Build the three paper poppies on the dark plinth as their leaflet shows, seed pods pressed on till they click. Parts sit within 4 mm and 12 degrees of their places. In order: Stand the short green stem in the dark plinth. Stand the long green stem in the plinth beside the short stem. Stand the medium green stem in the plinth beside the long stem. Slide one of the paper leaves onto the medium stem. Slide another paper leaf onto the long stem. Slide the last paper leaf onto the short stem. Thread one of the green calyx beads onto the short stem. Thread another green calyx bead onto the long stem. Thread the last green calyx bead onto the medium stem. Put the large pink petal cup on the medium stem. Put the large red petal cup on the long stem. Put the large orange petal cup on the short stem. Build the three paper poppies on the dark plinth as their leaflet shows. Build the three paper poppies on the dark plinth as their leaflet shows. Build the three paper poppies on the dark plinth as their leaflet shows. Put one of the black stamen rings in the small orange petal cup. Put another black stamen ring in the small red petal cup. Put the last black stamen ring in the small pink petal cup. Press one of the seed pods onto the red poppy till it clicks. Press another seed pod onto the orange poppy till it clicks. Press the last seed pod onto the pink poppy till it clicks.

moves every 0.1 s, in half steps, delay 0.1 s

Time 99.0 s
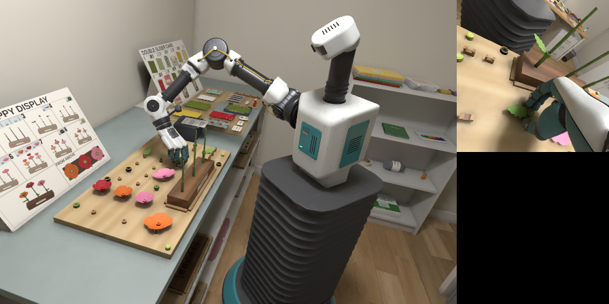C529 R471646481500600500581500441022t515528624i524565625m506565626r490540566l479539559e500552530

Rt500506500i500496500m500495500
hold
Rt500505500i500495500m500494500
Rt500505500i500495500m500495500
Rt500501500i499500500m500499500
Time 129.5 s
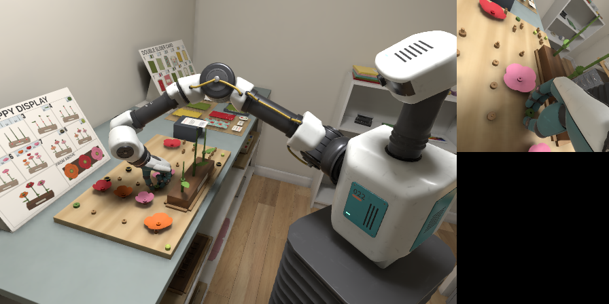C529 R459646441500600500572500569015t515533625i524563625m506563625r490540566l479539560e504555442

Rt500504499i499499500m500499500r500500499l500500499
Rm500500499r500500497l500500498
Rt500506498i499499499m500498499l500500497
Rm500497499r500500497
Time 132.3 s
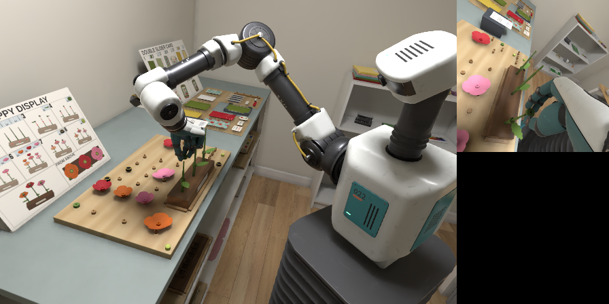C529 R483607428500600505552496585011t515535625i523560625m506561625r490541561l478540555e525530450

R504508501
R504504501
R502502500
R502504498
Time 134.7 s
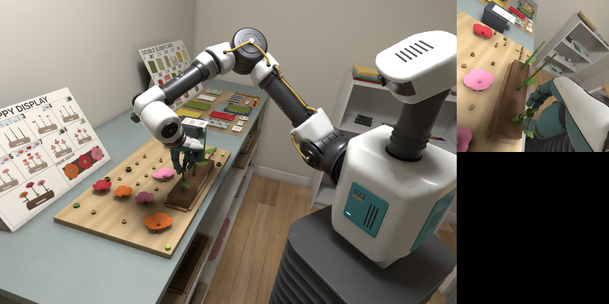C529 R482617428500600505552496585022t515529625i524565625m507566625r490541562l478540556e520533449

Rr500500502l500500502
Rr500500502
Rr500500502
R504492499l501500501
R504488499r500499501
R502474500r500499501l501499501
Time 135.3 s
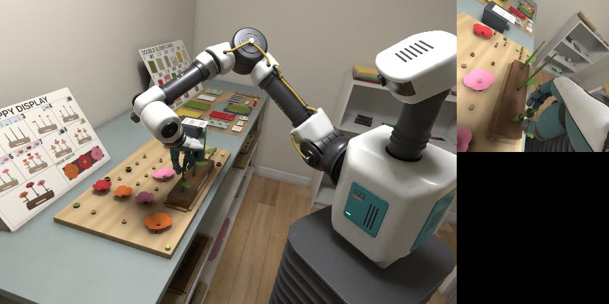C529 R482617428500600505552496585023t515527625i524566625m506566625r490541565l478540558e521533449

R502456498
R504442497
R504440497
R504456497
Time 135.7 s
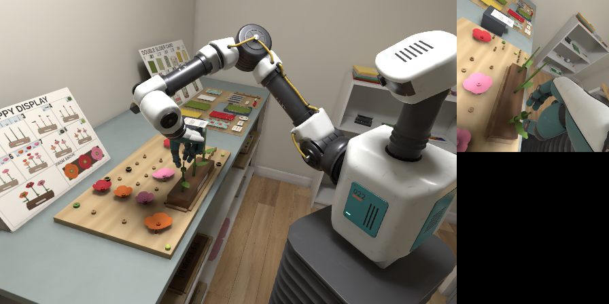C529 R482610428500600505552496585023t515527625i524566625m506566625r490540566l479539559e523531449

R502478500
R502494500
hold
hold
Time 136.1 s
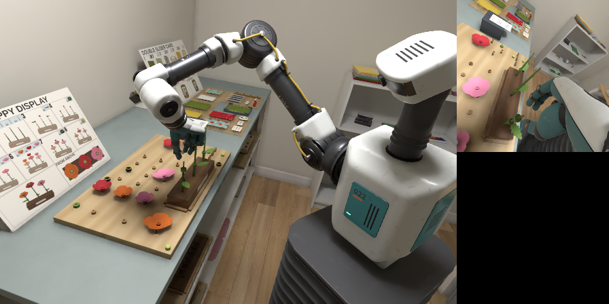C529 R482604428500600505552496585023t515527625i524566625m506566625r490540566l479539559e525529449

R504496499
hold
Rt500495501i500507502m499496497
Rt500483502i498521503m499483484
Rt500470500i495531500m499480468
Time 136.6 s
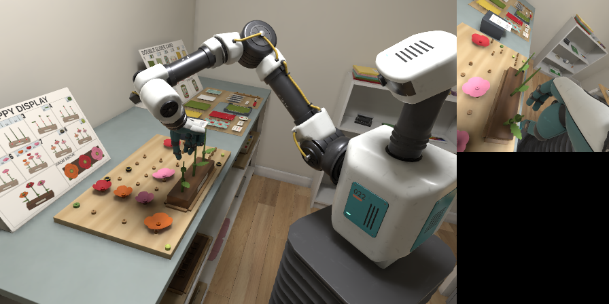C529 R483604428500600505552496585027t515524625i524570627m506563623r490540566l479539559e525529449

Rt500468497i492530496m500484460
Rt500477496m500496471
Rm501499486
Rm501499494
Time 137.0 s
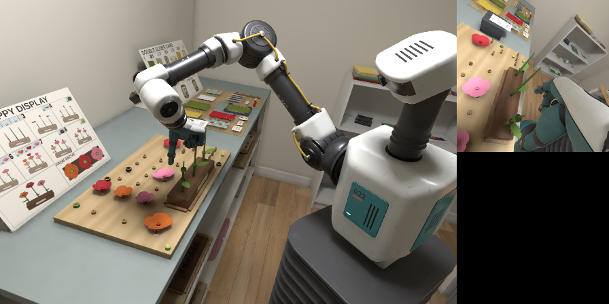C529 R482604428500600505552496585069t515490623i516604624m505544580r490540566l479539559e525529449

Rm501500495
Ri500501500
hold
hold
R488498502497516509500t500508501i499496501
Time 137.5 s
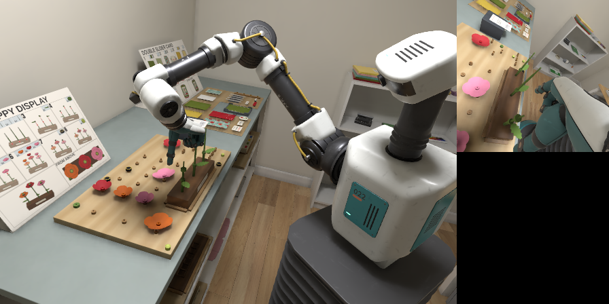C529 R482604428500600505552496585071t515488623i515605624m506544574r490540566l479539559e525529449

R472500504494532517500t501516500i500488501
R458504506491546524500t501517497i500488501
R452504505490554528500t500514490i500491498
R450506505490560528500t501513484i500491489
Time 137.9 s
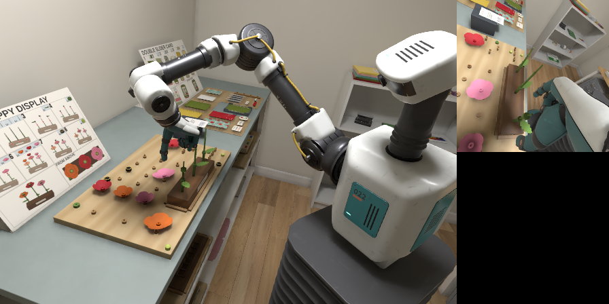C529 R477605429491600502568505573050t515503623i515592626m506544574r490540566l479539559e524531451

R450506503488562528500t501511487i501488482
R453510499488560528500t501513492i501490485
R457512496490560528500t500510497i501491492
R458516492490560526500t500505499i501490498
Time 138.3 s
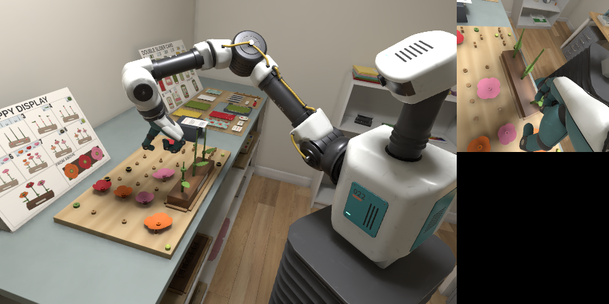C529 R465607430472596503590525537027t517519607i516578609m506544574r490540566l479539559e521536453

R462518489487560524500t500501500i501495500
R464520487487562522500t500499500i500495500
R466518487487562518500
R465518485488562516500t500502500i500498500
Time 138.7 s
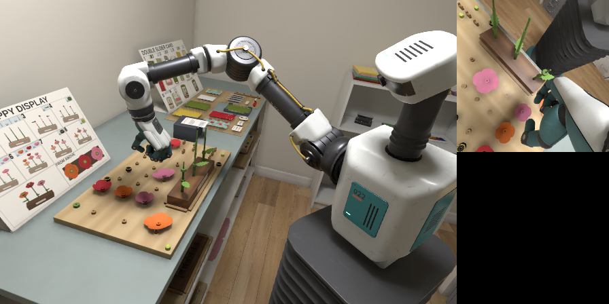C529 R455611428459591511591542493018t517524606i517569607m506544574r490540566l479539559e519540455

R467520483488564516500t500502499i500497499
R467520483488566516500t501502500i500500501
R465520485486564514500t500502499i500497499r500500499
R463520485486564512500t500501501i500501501r500501500
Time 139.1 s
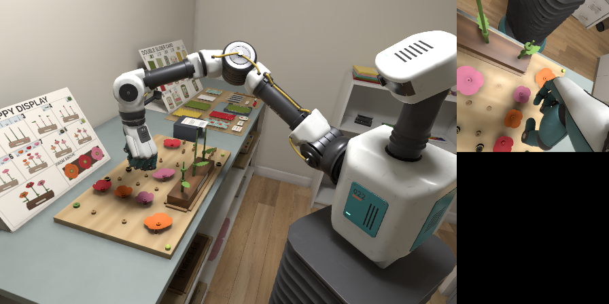C529 R448616425458588523572548450015t517526606i517566607m507544574r490540566l479539559e516543454

R463518483486564512500i500501500
R463518483485564510500
R461520484485562508500
R459520486485562508500
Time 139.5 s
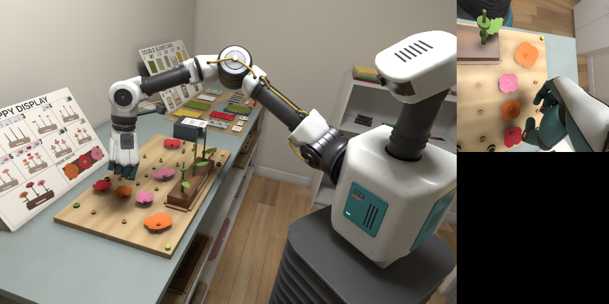C529 R439621422465588533537545419014t517527607i517567608m507544574r490541566l479539559e514546453

R459520486483564509500
R457520486483564509500
R456522486483564507500
R456522486481564507500
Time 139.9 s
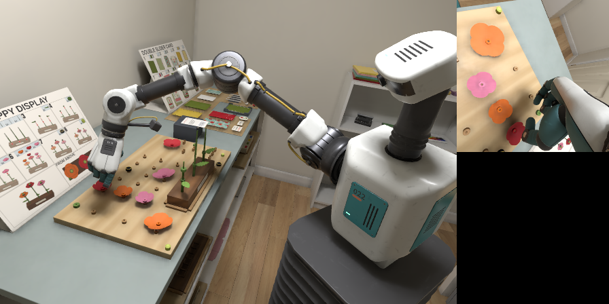C529 R430626420477590536494536407014t517527607i517567608m507544574r490541566l479539559e510549450

R456522486481562507500
R456522486481562507500
R456524488479562507500
R456526490477562505500
